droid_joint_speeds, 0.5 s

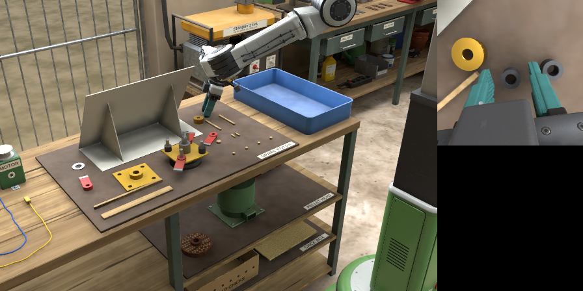R joints -60 63 102 88 -43 -80 -97, 809 135 37, 17 29 -94, 87 -50 0, 46. Torso joints 579. Base. Camera -629 1198 903, 68 -53 -50, -62 -78 -1

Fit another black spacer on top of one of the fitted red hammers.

[0.00, -0.01, 0.00, -0.03, 0.01, 0.02, 0.01, 0.86, 0.000, 0.000, 0.000, 0.000]
